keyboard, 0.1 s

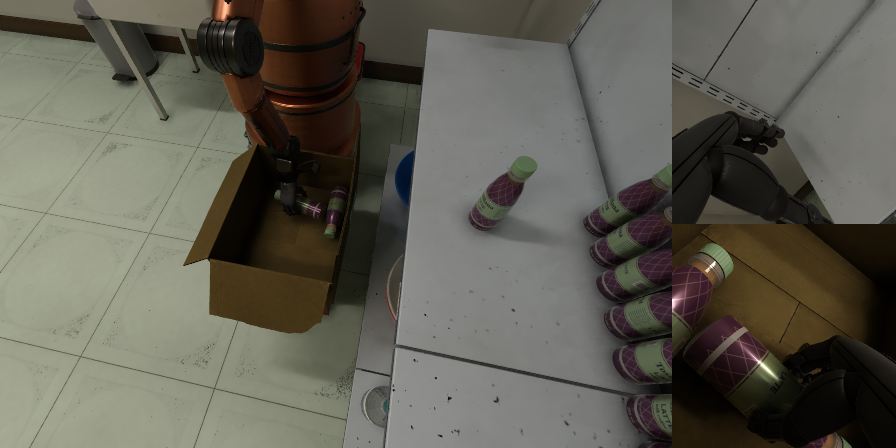R -113 856 559, 30 92 25, -37 36 -86, 44, tips 14 13 104, 17 69 105, 3 69 105, -11 67 102. L 288 301 893, 0 100 0, -98 0 20, 81, tips 13 10 103, 18 -89 104, 3 -89 105, -11 -90 102. Camera 1191, 0 87 49, 100 0 0

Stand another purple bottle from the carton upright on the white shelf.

R> a2 r13 s5 x14
